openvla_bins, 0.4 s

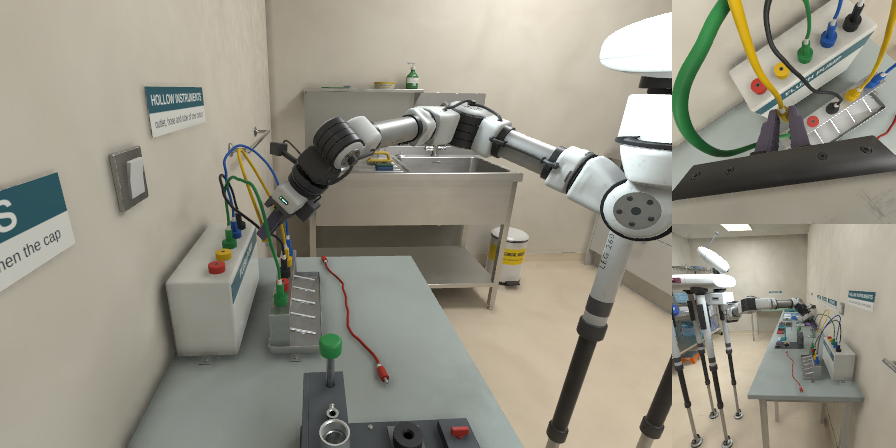R -132 12 702, -61 64 46, 33 -32 89, 14. Base. Camera 1325, 1 -94 -35

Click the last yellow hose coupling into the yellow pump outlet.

71 122 145 137 121 155 1 128 128 128
